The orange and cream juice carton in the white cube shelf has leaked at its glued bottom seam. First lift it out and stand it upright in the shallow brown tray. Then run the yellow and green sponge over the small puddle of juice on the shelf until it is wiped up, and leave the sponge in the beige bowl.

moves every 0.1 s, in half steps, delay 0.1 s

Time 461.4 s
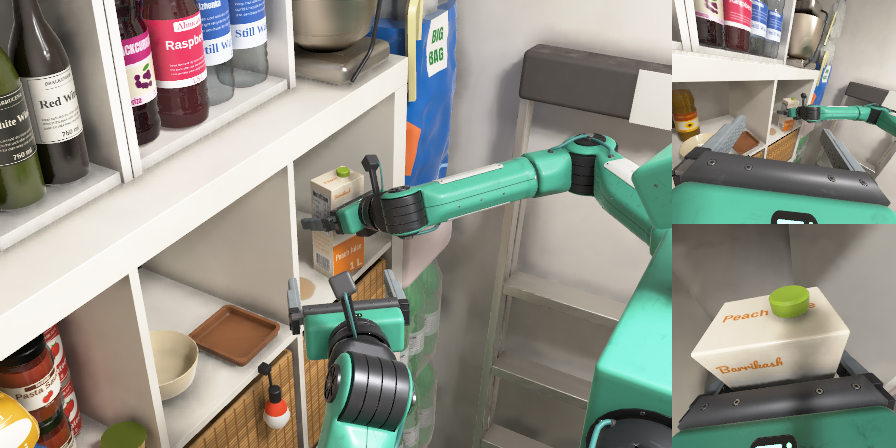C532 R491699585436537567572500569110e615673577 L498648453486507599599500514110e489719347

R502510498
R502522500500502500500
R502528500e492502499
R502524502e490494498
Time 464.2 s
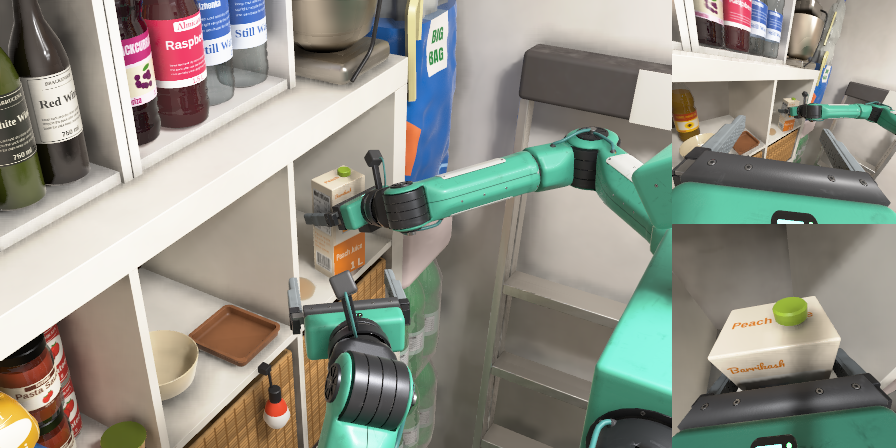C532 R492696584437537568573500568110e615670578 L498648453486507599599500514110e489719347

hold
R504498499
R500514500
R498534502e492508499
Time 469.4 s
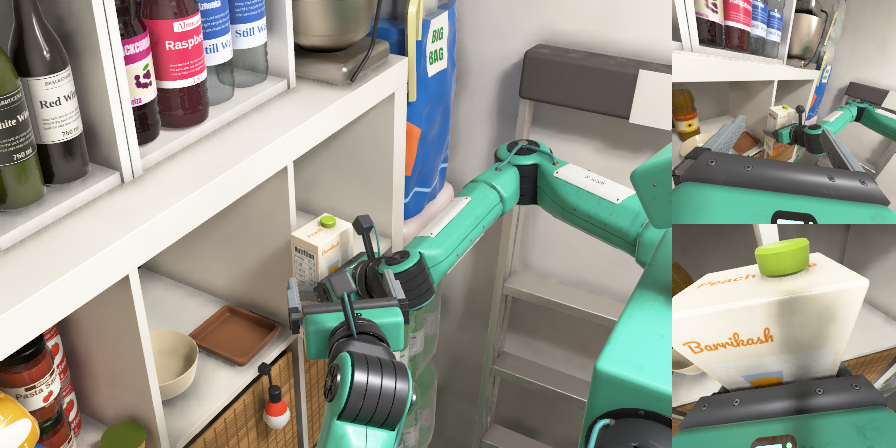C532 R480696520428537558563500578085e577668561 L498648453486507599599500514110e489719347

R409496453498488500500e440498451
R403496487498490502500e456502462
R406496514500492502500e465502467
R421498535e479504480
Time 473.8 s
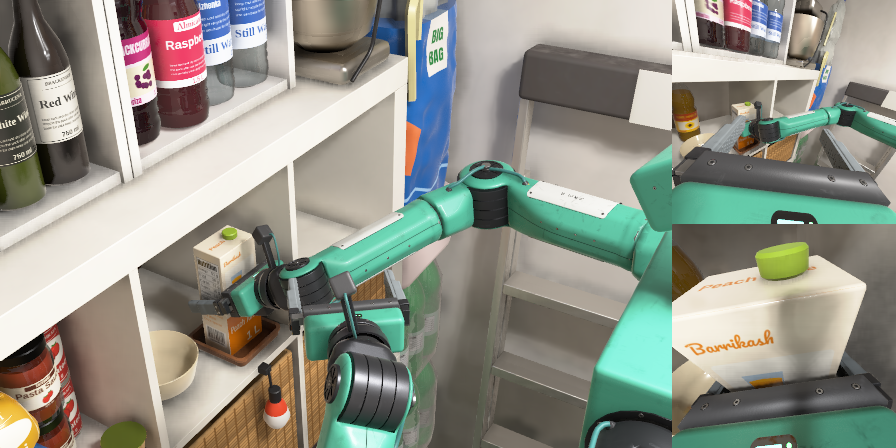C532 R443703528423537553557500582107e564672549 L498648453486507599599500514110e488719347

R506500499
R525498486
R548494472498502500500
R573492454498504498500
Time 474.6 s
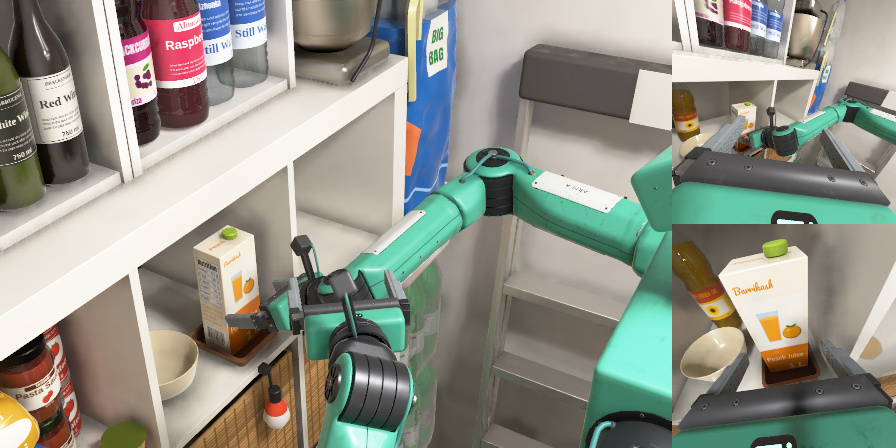C532 R466702514430544556563501577104e566666552 L498648453486507599599500514110e488719347

R605500537490520486500e543498542
R601500573492516490500e569494557
R592500587493514495495e579496561
R581500595495512495500e587498560
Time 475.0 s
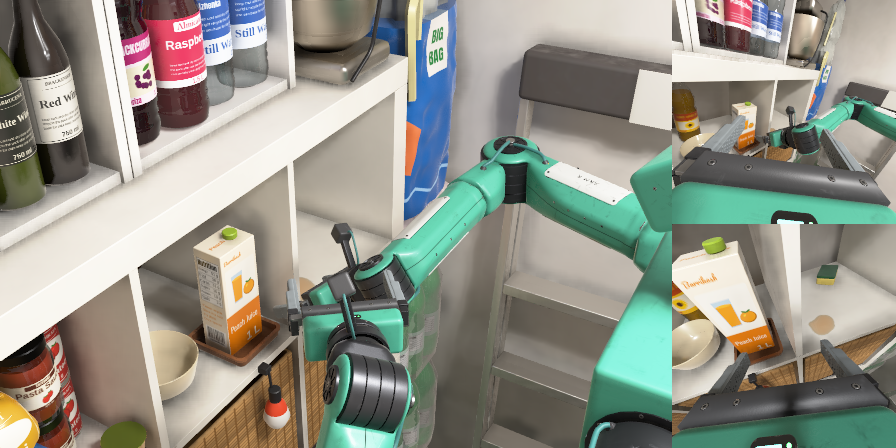C532 R486702525440553561572501570099e579665562 L498648453486507599599500514110e488719347

R566500599497510495500e588498554
R544502605497508495500e583498545
R523502612497508495497e573498535
R496502615496508497500e553498524
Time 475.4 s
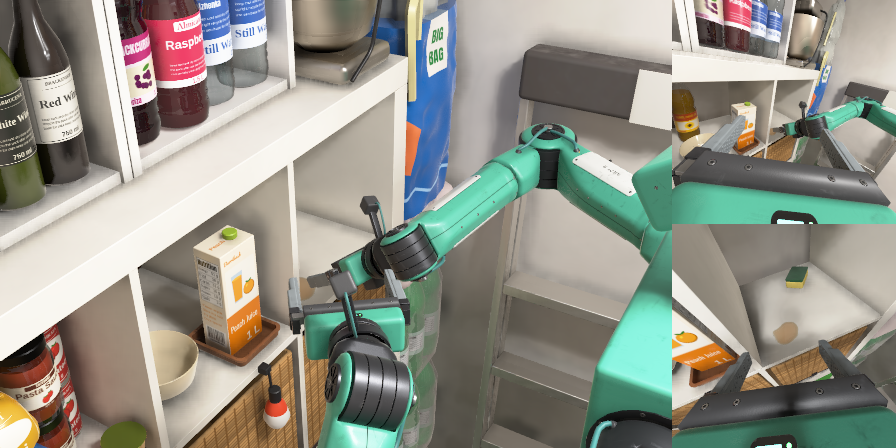C532 R495703547446556563576500565096e596665572 L498648453486507599599500514110e488719347

R474500611498506498500
R457500604498504498500
R446500598498504498500
R435500592
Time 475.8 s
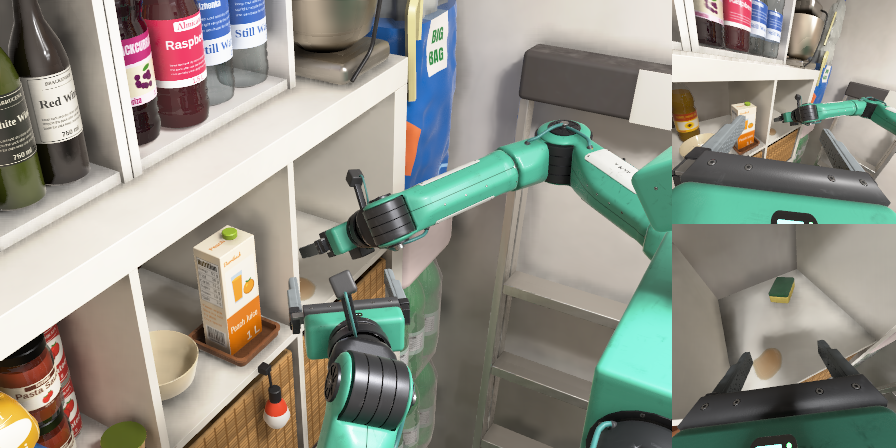C532 R487703569450558564578500562096e600665573 L498648454486507599599500514110e488719347

R428500587498502500500e460502483
R426502586498502500500e449500477
R428502585498504502500
R430510585500504502500
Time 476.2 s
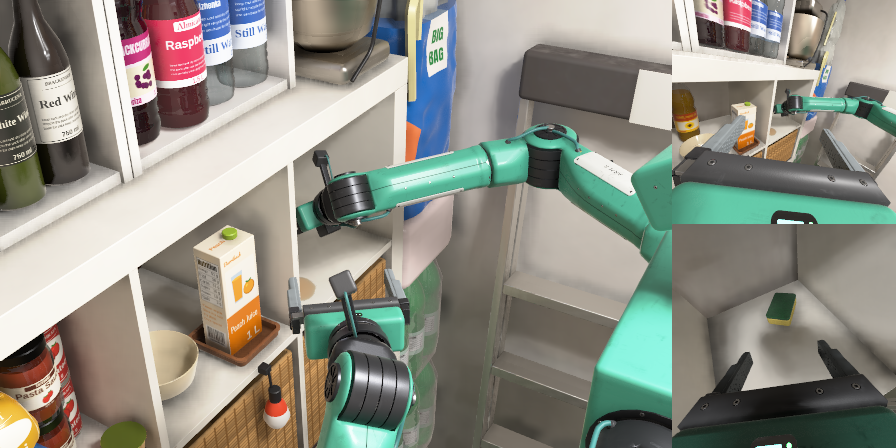C532 R472704588452560564580500560096e591666569 L498648453486507599599500514110e488719347

R430514585500506502500
R435524582500508502500
R444530573499510504500
R462532554501512504500
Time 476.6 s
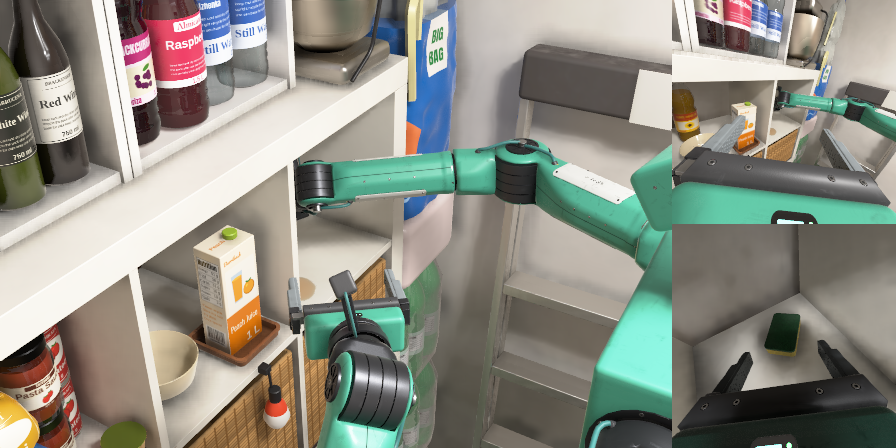C532 R458709606455560566583502556096e577670561 L498648453486507599599500514110e488719347

R480526535501510504500
R491514515
hold
hold
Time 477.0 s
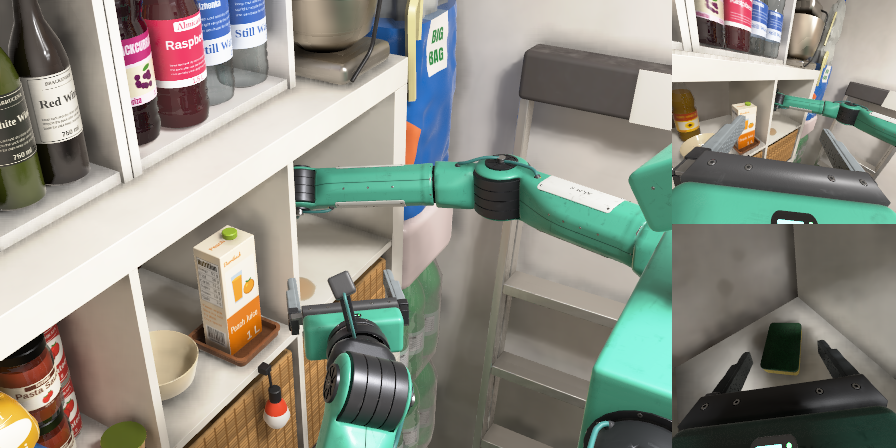C532 R455713611457559568585503552096e571673556 L498648453486507599599500514110e488719347

hold
hold
hold
R500498498
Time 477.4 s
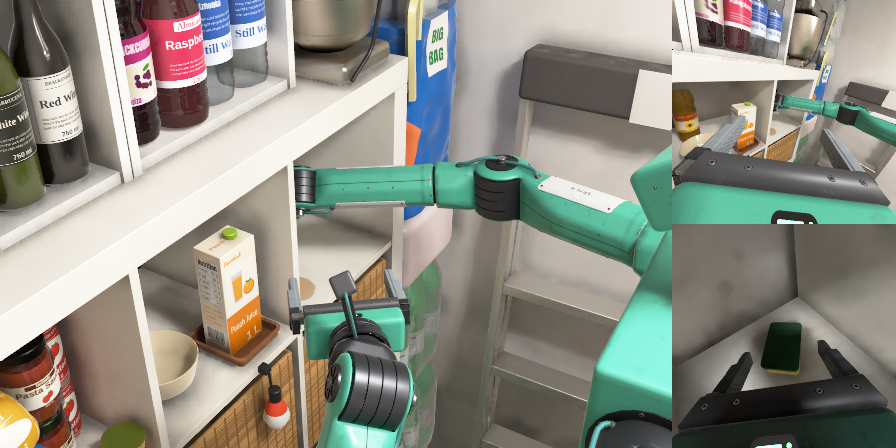C532 R455713611456559568585503552096e571673556 L498648453486507599599500514110e488719347

R501498496
R501498496
hold
hold
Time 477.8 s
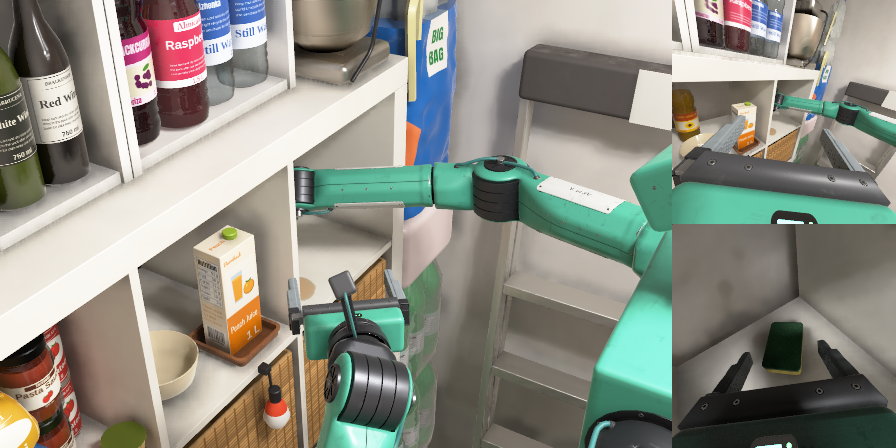C532 R454713611456559568585503552096e570673556 L498648453486507599599500514110e488719347

R495516507504500503500
R485534516506500503500
R482546521506502503500
R484540522504502503500
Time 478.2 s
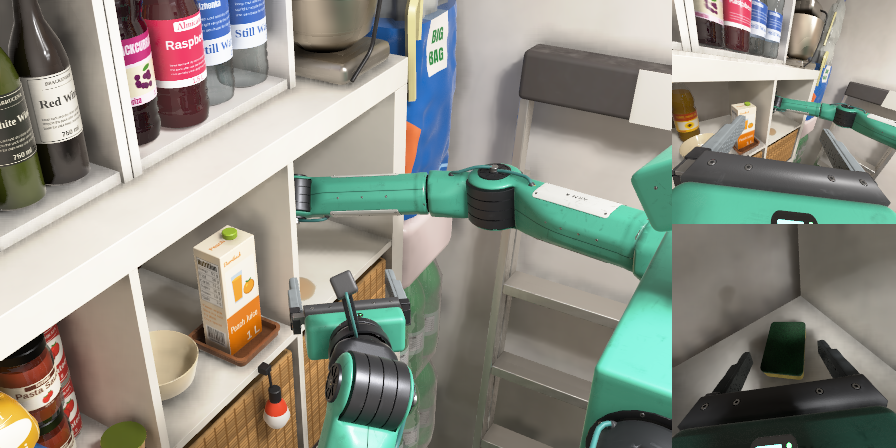C532 R451719614456557570585503552096e565677550 L498648453486507599599500514110e488719347

R491534519504500503500
R496526513
R503514509
R506502501
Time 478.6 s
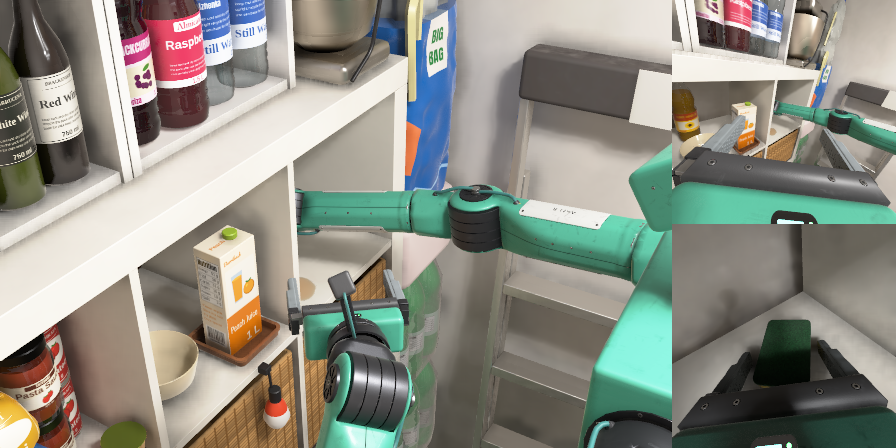C532 R448725617455555570586503552096e559681542 L498648453486507599599500514110e488719347

hold
R507498497500500500460
R507498497500500500460
R507498495500500500460
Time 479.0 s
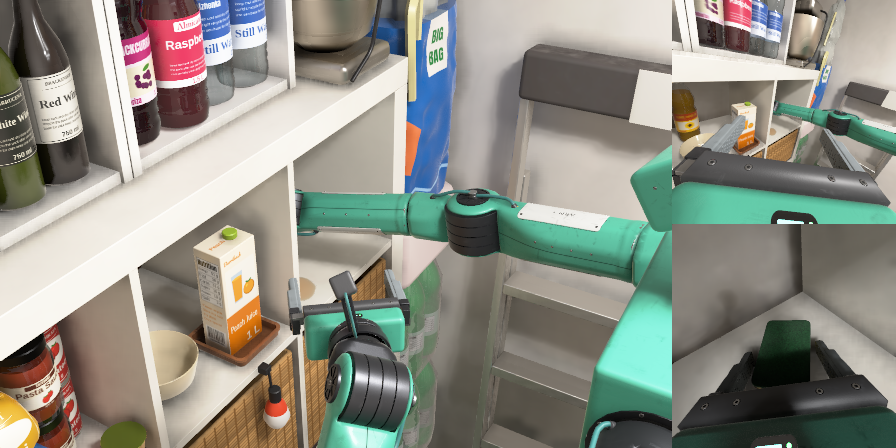C532 R448725618456555571586503552069e558681541 L498648453486507599599500514110e488719347

R507498495500500500490
R509498497500500500490
R509498497500500500490
R509498497500500500490
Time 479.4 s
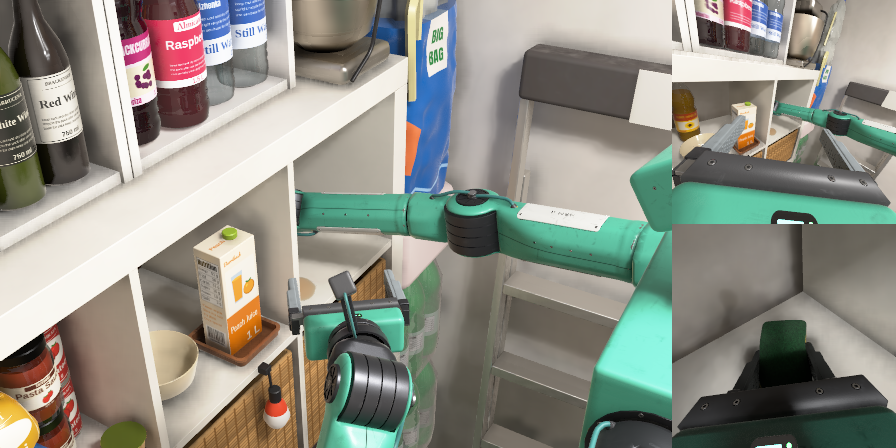C532 R448725618456555571586503552051e558681541 L498648453486507599599500514110e488719347

R507498497500500502490
R507498497500500502490
R509498497500500500490
hold
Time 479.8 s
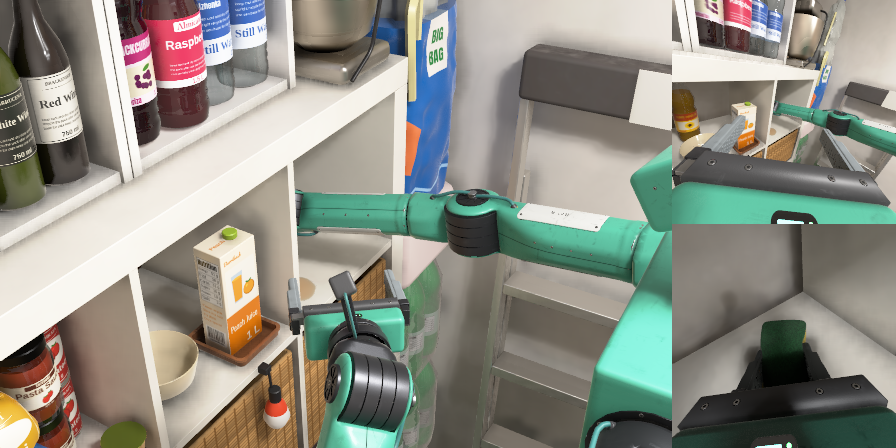C532 R448725618455555571586503552051e558681541 L498648453486507599599500514110e488719347

hold
R509496495
R509492495
hold
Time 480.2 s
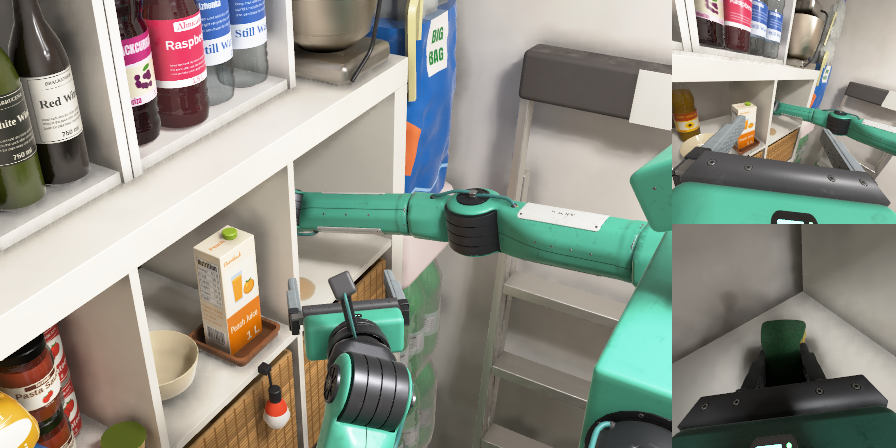C532 R448724617456555570586503552044e559681542 L498648453486507599599500514110e488719347

hold
hold
R507488495
R509478494
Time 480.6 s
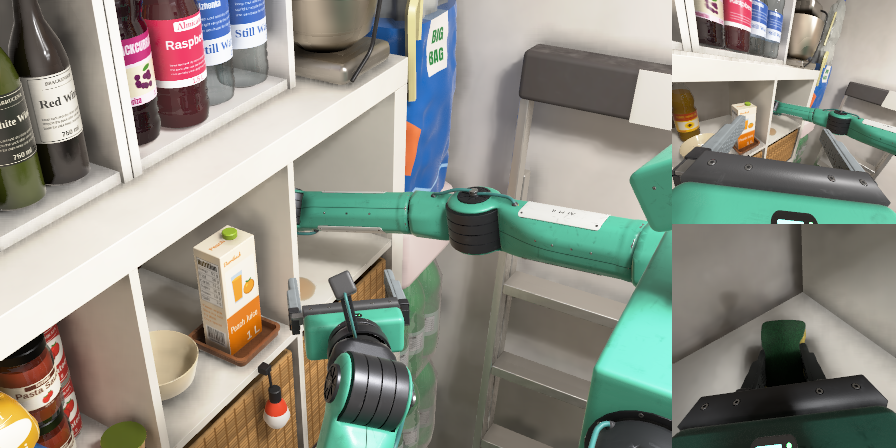C532 R448724617456555571586503552043e559681542 L498648453486507599599500514110e488719347

R512470490
R515468486
R512476488
R509490494
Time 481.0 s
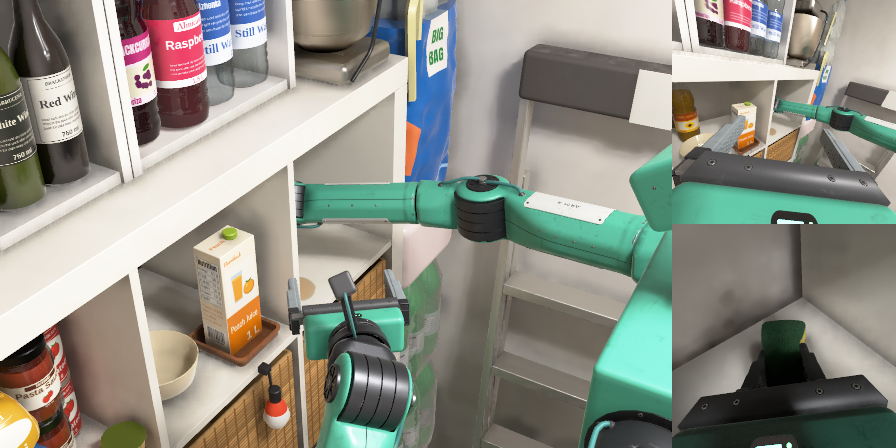C532 R450719615456555571586503552043e564677548 L498648453486507599599500514110e488719347

hold
hold
hold
hold
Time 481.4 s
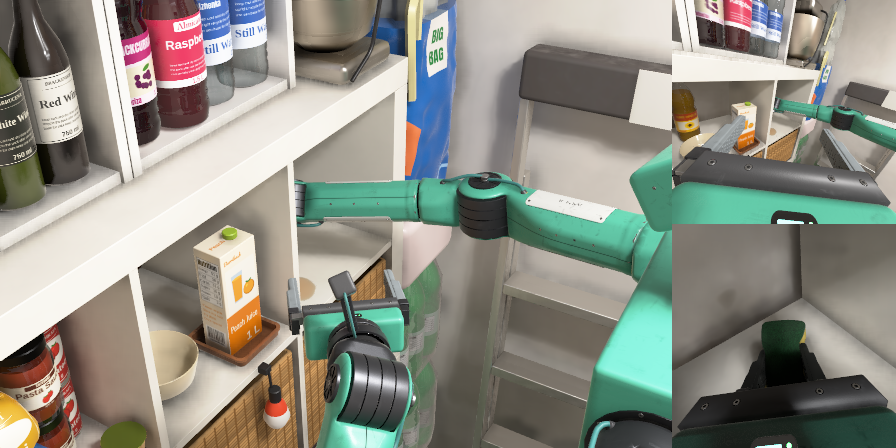C532 R450719615456555571586503552043e564677549 L498648453486507599599500514110e488719347

R509496497
R511494498
hold
hold
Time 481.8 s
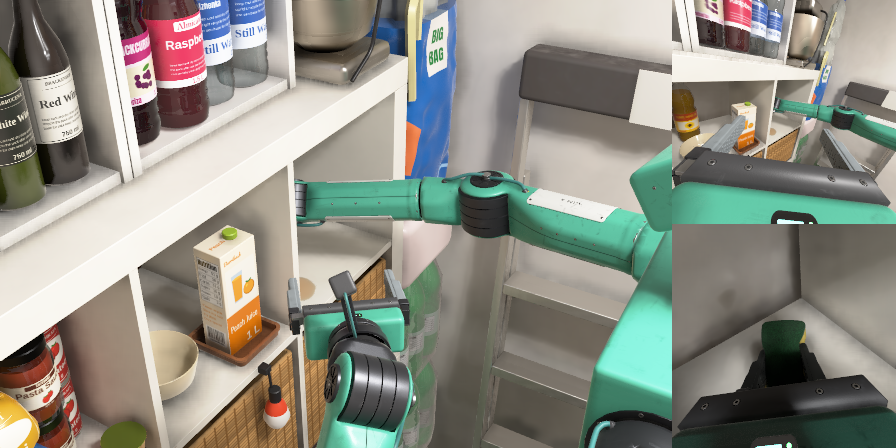C532 R451718615456555571586503552043e565677550 L498648453486507599599500514110e488719347

hold
hold
R520496479500492500500
R538494458500482500500
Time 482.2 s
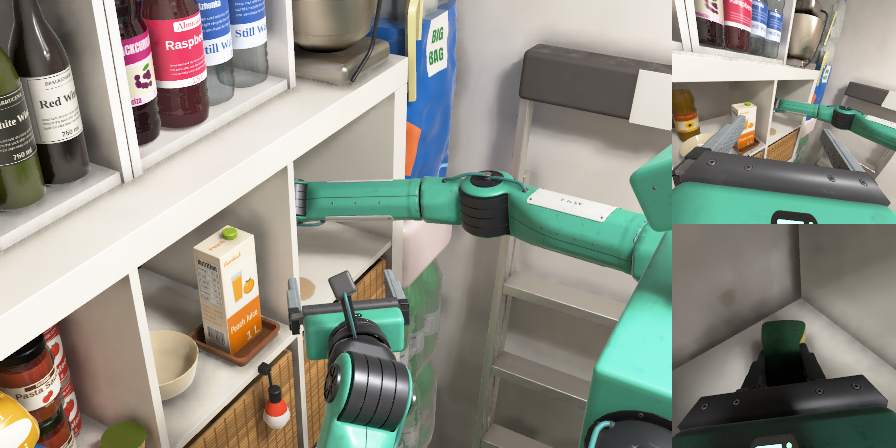C532 R451718613454555570585503553043e567677552 L497648453486507599599500514110e488719347

R557492441500474502500
R568494427498468502500
R574496416498464500500
R575498410500462500500
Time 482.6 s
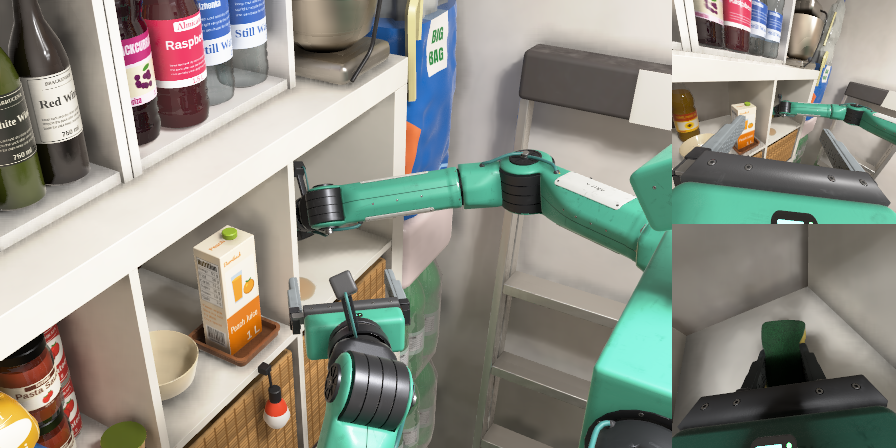C532 R464717599441555559572503570043e590675568 L498648453486507599599500514110e488719347

R574500405500460500500e596494543
R574504405498460500500e589494534
R567506410498464500500e577494526
R559514417498468500500e560504517
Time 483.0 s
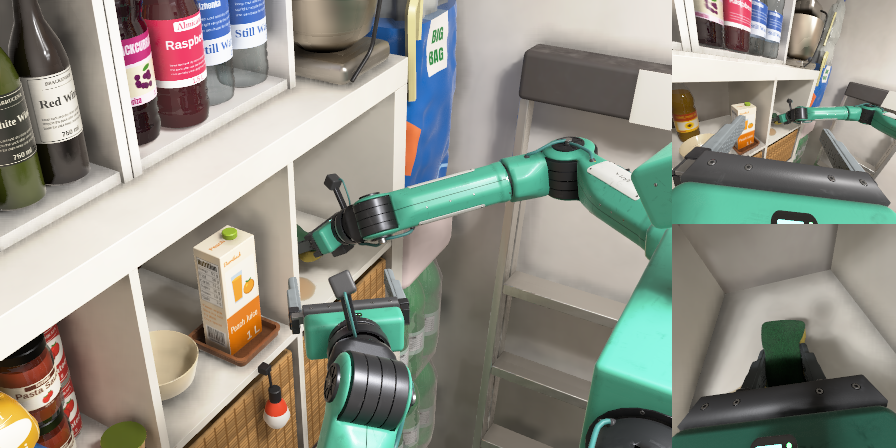C532 R479719581427555541551503586043e609674576 L498648453486507599599500514110e489719347

R545520431498474500500e545504512
R530522444500480500500
R515526460500486500500
R503522470
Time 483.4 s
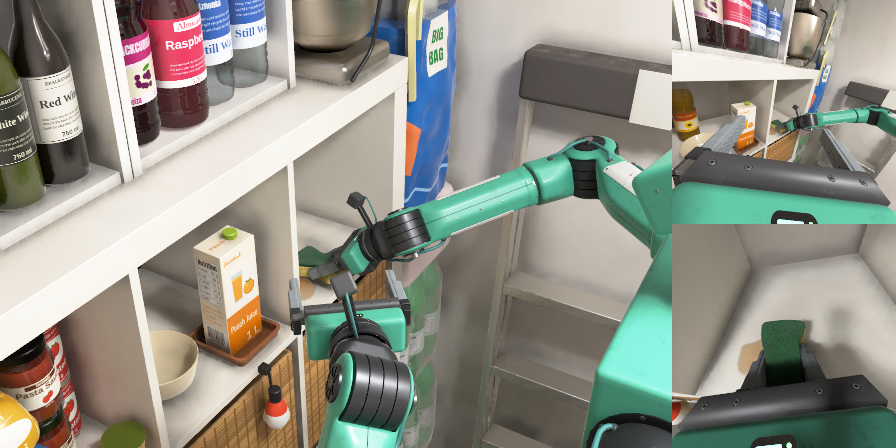C532 R485723569422555530537502593043e616675578 L498648454486507599599500514110e487719348

R495516471
R486506465
R479500460
R473500455e461504489
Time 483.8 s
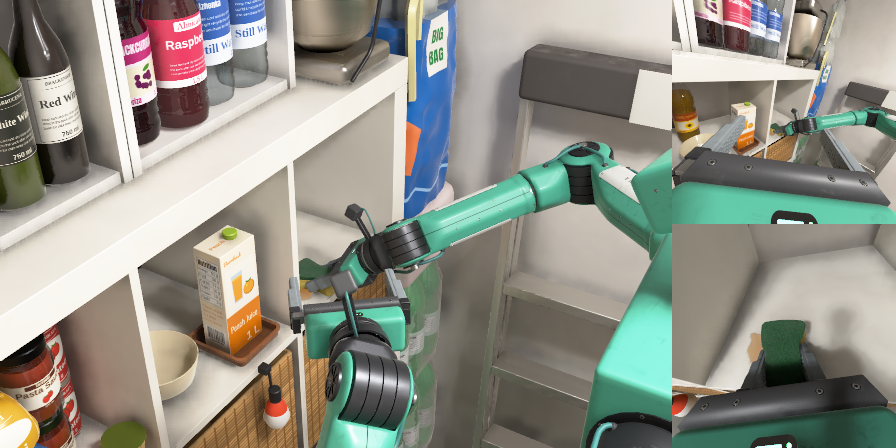C532 R482726563422555529536503593044e612678577 L498648454486507599599500514110e487719348

R473500459
R473498467
R474500485
R475500502
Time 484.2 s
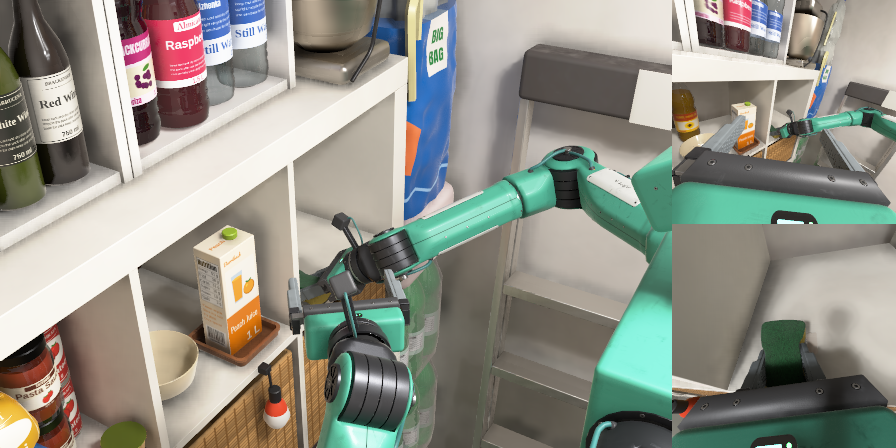C532 R476726556422555529536503593044e605679574 L498648453486507599599500514110e488719347

R481500517
R488498524
R502498533
R518498538e521492508
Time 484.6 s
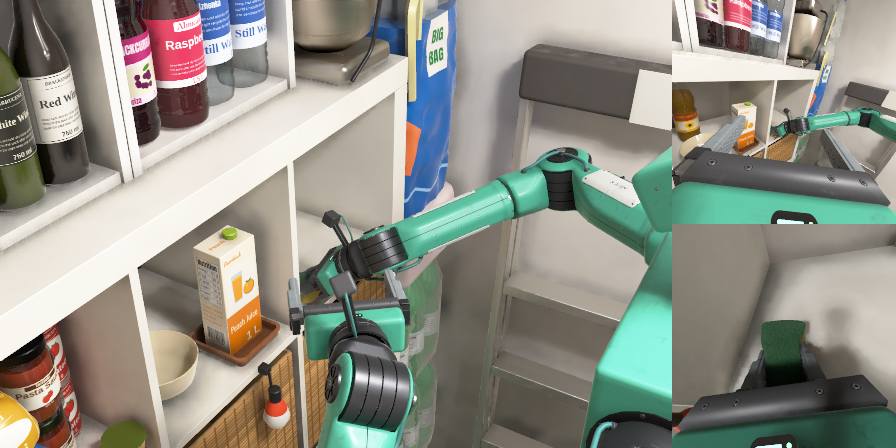C532 R473726561422555529536503593044e604678574 L498648453486507599599500514110e488719347

R528500537e529486511
R529498530e525492508
R525498510
R520498491
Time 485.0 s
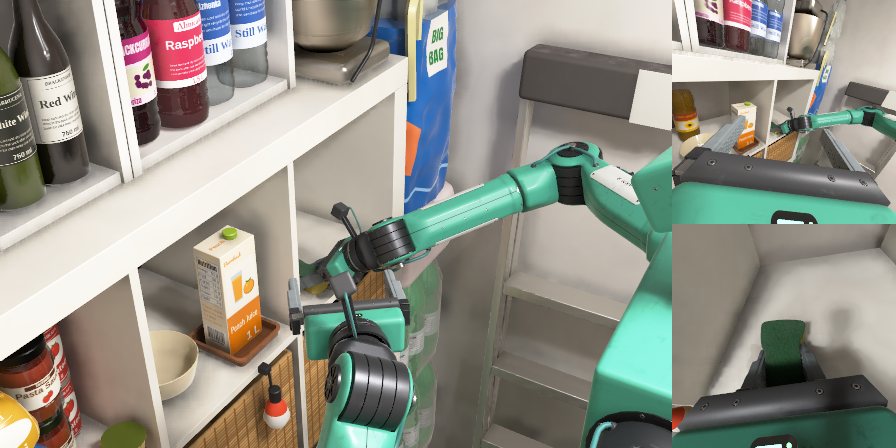C532 R478726567422555529536503593044e610677576 L498648453486507599599500514110e488719347

R503500472
R489498461
R479498458
R478498462
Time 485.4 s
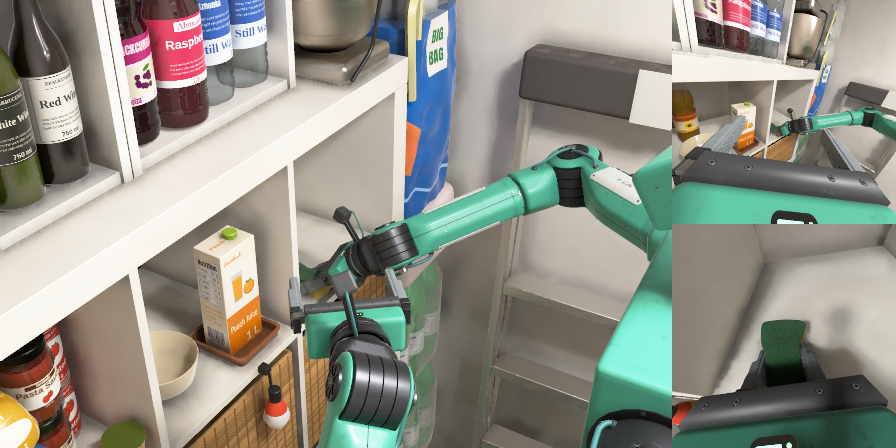C532 R477726560422555529536503593044e607678575 L498648454486507599599500514110e488719347

R486482475e477490494
R498464487e492476501
R521458494
R544466490
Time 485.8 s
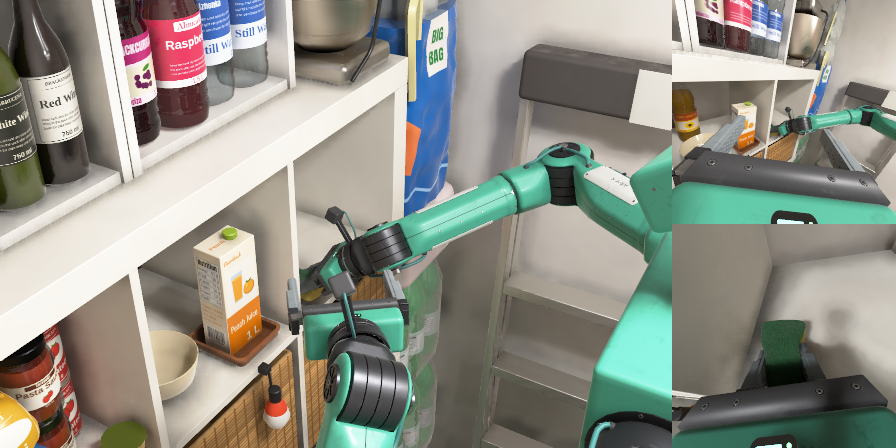C532 R476721557422555529536503593043e606675575 L497648453486507599599500514110e488719348

R561472478500500502500
R569478467e543494512
R571480452e537496509
R569476441e531494508
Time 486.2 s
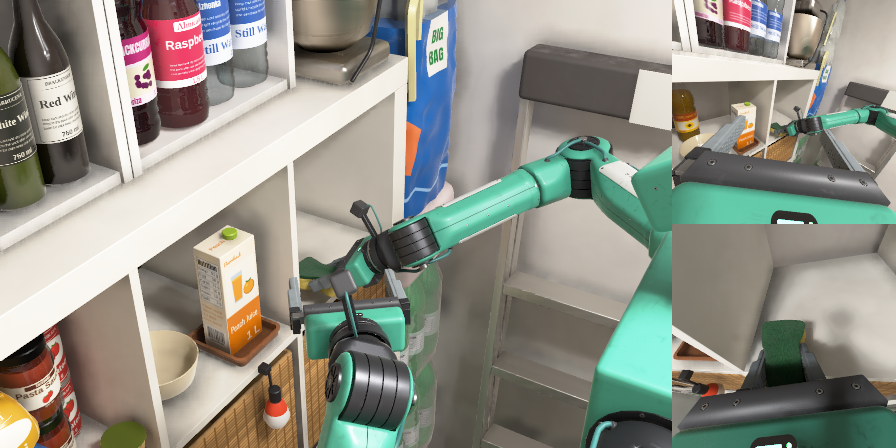C532 R490716550421554529536503593043e615674577 L498648454486507599599500514110e488719347

R556480445502498502500e520496503
R538484458
R519490475500500500500
hold
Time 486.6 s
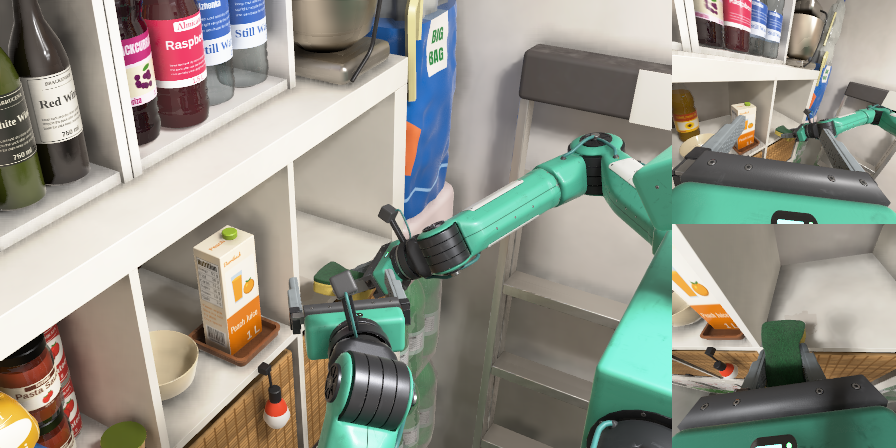C532 R498713541421553529536503593043e618673578 L498648453486507599599500514110e488719347

hold
hold
hold
hold
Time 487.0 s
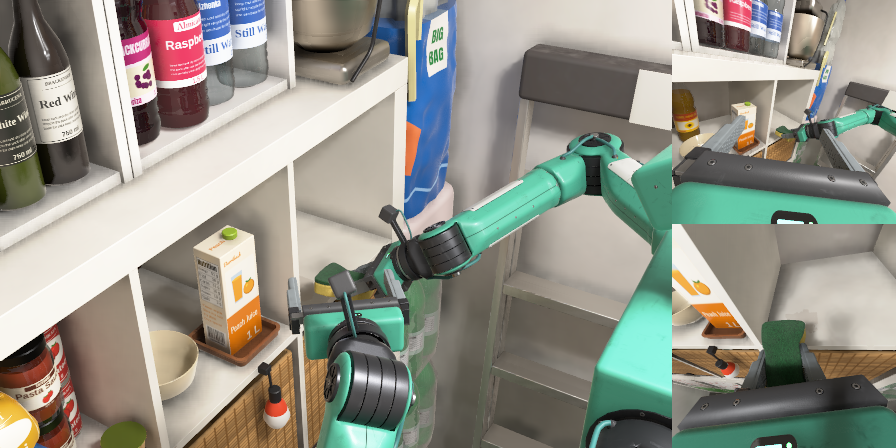C532 R498713541421554529536503593043e618673578 L498648454486507599599500514110e488719347

hold
R500498498
hold
hold
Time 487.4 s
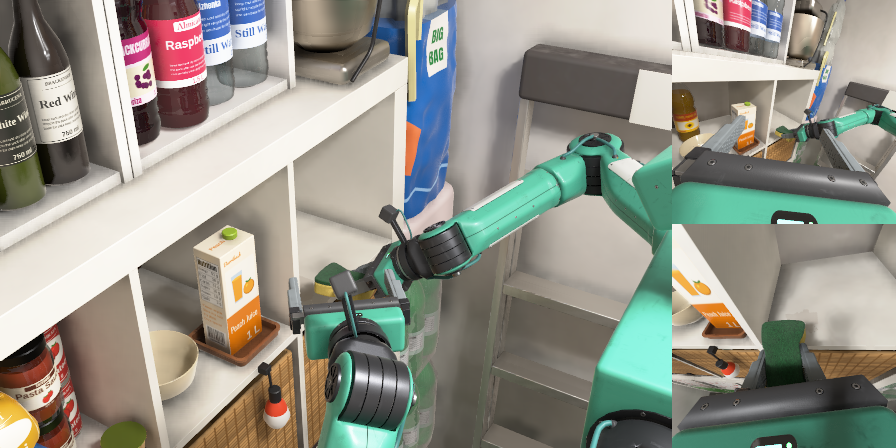C532 R498713541421554529536503593043e618673578 L498648453486507599599500514110e488719347

hold
R506496475500498500500
R511492447500494500500
R502484419500492500500
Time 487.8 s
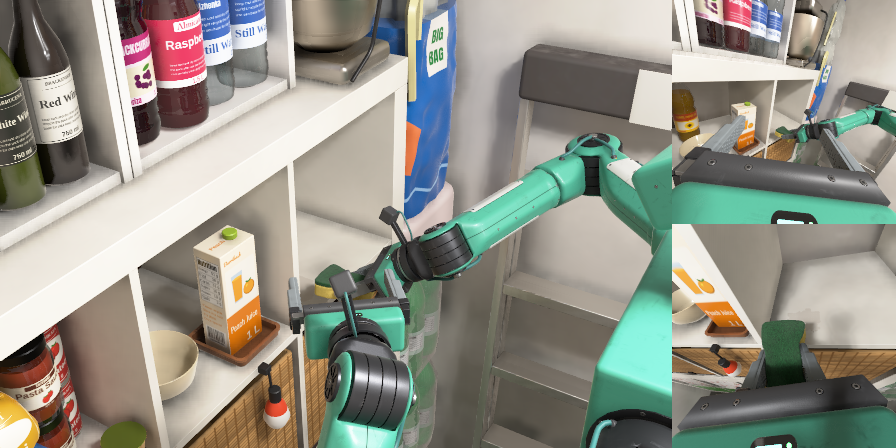C532 R499712535420554527533503594043e616674578 L498648454486507599599500514110e488719347

R487480402500490500500e434496484
R466478394500490498500e407490473
R448476402500492498500e398490466
R434476411498494500500e394492455
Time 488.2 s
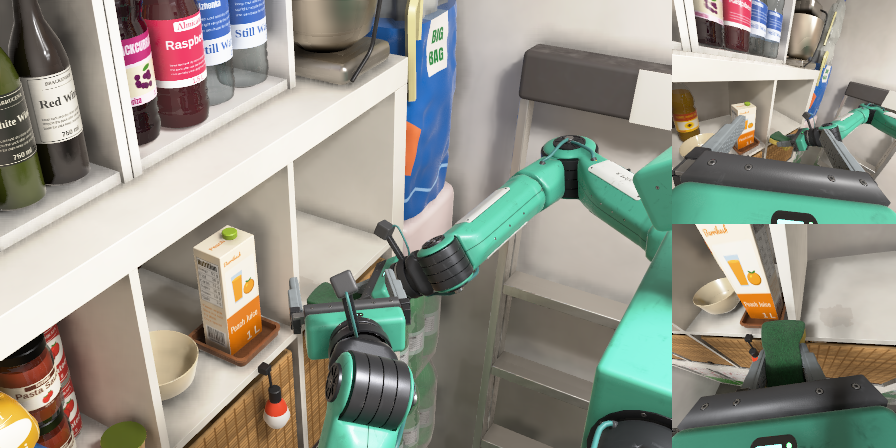C532 R492708517419554522528503596043e599672573 L498648453486507599599500514110e488719347

R427476416498494500500e399490452
R422476423e402490446
R419476431500496500500e407490441
R411478442500496500500e417494441
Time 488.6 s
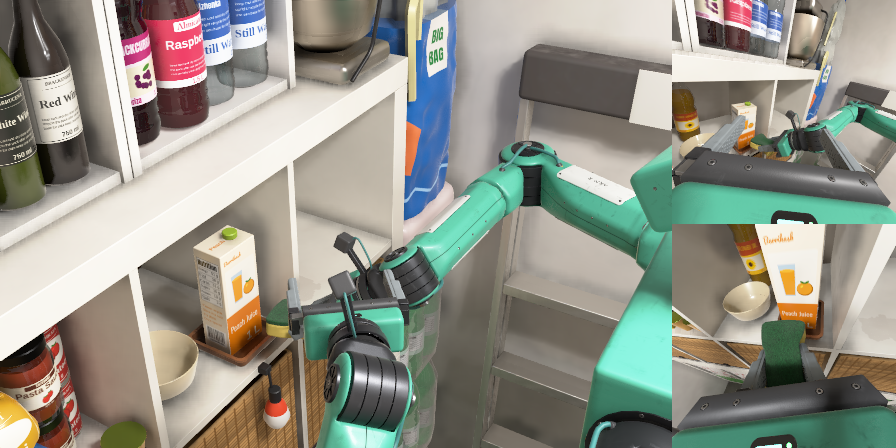C532 R475704501419555519525503597043e579670562 L498648453486507599599500514110e488719347

R405484449498496498500e422494437
R401490460499498496500e428492437
R398494470499498494500e433492433 Le500504500
R395496484497498493500e437496432
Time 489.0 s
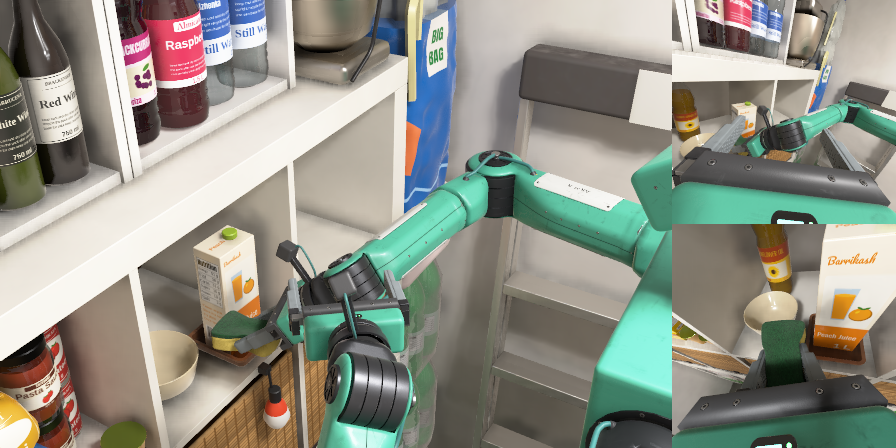C532 R454702492421558518523503597043e563668549 L498648453486507599599500514110e488719347

R395502494497498491500e445498433
R400504505497498491500
R407508512497498491500
R422514517497498493500
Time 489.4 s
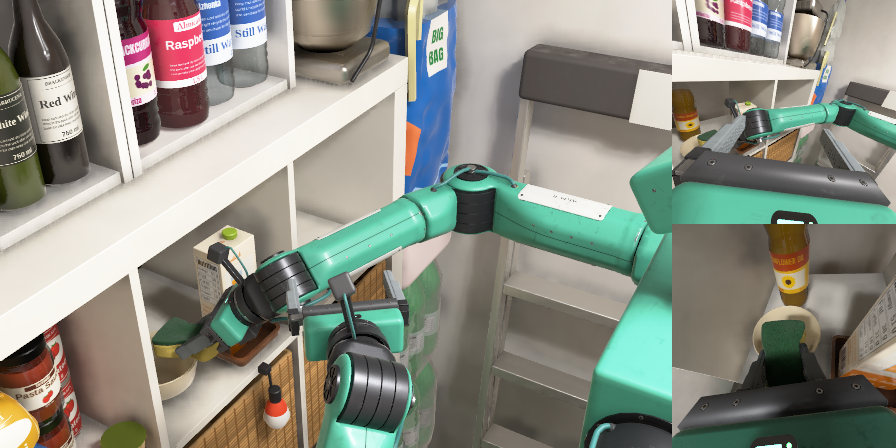C532 R432703491425564515522503597043e552668534 L497648453486507599599500514110e488719347

R440522518499498494500
R463538516
R480552511500500498500
R495558507
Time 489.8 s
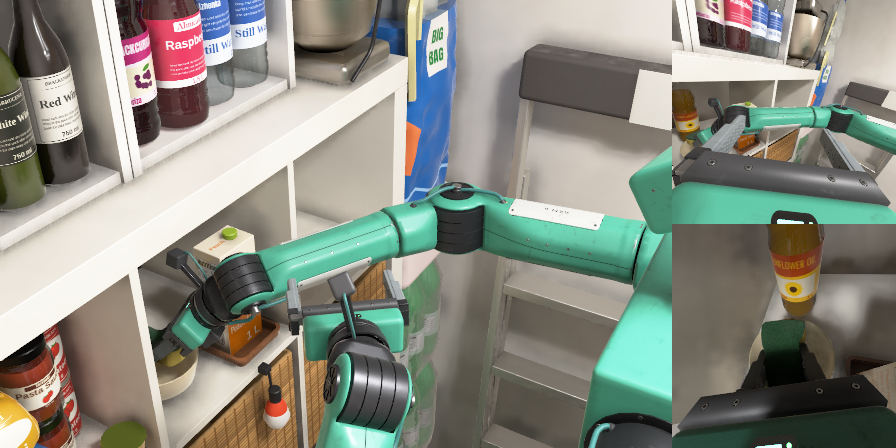C532 R422711493427567514521502598043e547672526 L498648453486507599599500514110e488719348

R501552504
R506544503
R504530503
R504516501
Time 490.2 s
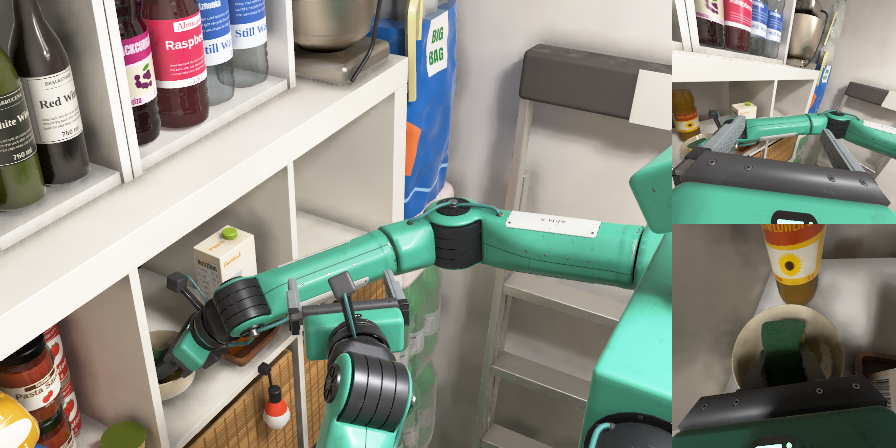C532 R421720494427567514522502598043e547677525 L498648453486507599599500514110e488719348

hold
hold
hold
hold
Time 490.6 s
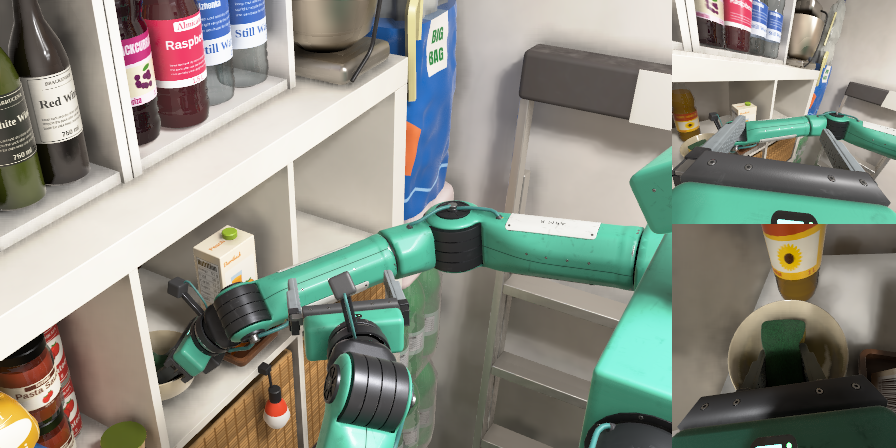C532 R421721494427567514522502598043e547678525 L498648453486507599599500514110e488719347

hold
R506498503
R505498505
hold
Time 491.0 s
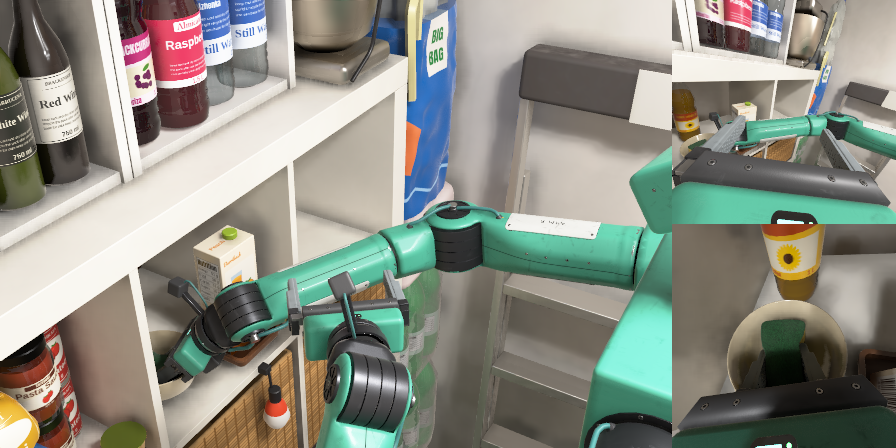C532 R421721494427567514522502598043e547678525 L498648453486507599599500514110e488719347

hold
hold
R504496501500500500533
hold
